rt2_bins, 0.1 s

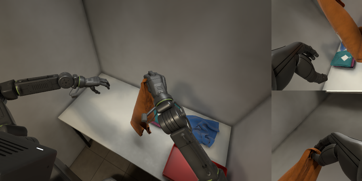R 532 21 639, 52 63 -58, 37 44 82, 0, tips 14 38 102, 19 50 106, 3 48 105, -11 42 102, -23 44 92. L 496 282 429, 33 -27 -91, -70 57 -42, 52, tips 12 -7 105, 18 -72 105, 3 -72 105, -11 -72 102, -23 -71 93. Base. Camera 184 -170 1069, 51 36 -78, 57 -82 -1

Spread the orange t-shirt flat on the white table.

0 128 128 128 128 128 128 255 128 128 128 128 128 128 128 128 128 128 128 128 128 128 128 128 128 128 128 128 128 90 128 128 128 128 128 128 128 128 128 128 128 128 128 128 128 128 128 128
